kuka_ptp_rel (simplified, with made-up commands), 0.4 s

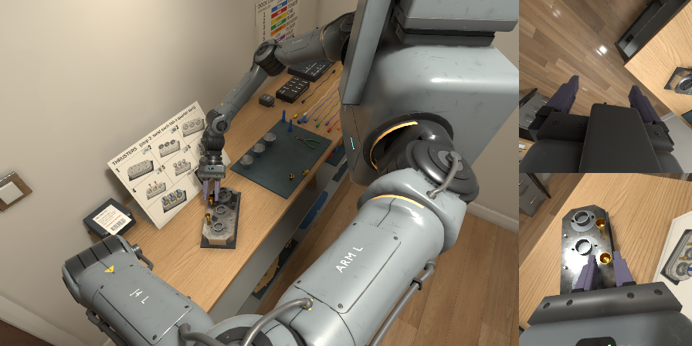R joints 57 38 -103 70 -26 28 -149, 473 -131 70, -1 73 -68, 100 4 2, 30. L joints 106 54 -127 98 -65 6 132, 481 374 269, 0 0 -100, 0 -100 0, 94. Torso joints 767. Base. Camera 249 529 951, 5 -67 -74, -100 -7 0

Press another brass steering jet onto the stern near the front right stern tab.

R: PTP_REL {A1 3.41, A2 5.77, A3 0.29, A4 11.01, A5 -4.87, A6 -6.51, A7 4.93}
R: GRIP(33.9)
